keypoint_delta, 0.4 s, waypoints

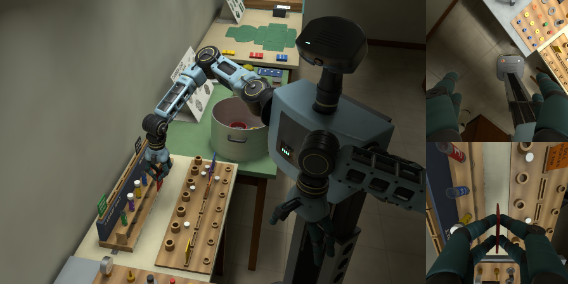R -181 989 1141, 0 100 -1, 98 0 -18, 0, tips 19 -5 130, 19 8 131, -19 6 131, -19 -6 130. L 201 664 577, 0 100 0, -59 0 81, 112, tips 19 66 131, 19 -66 131, -19 -66 131, -19 66 131. Base. Camera 1189, 1 59 81, 100 -2 0

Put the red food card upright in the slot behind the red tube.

R389449626500499503500499502t500533474i500453453m500455453r500544456 L500500500 B500500500
